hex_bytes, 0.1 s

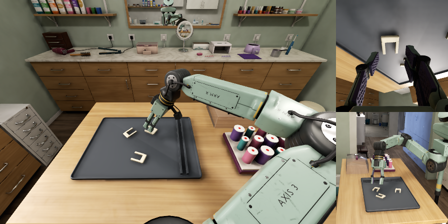R -69 411 433, -42 90 11, -47 -11 -88, 50. Base. Camera 473, 0 63 78, 100 0 0

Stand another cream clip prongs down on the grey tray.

82A7F385B7F88027F494C800800800
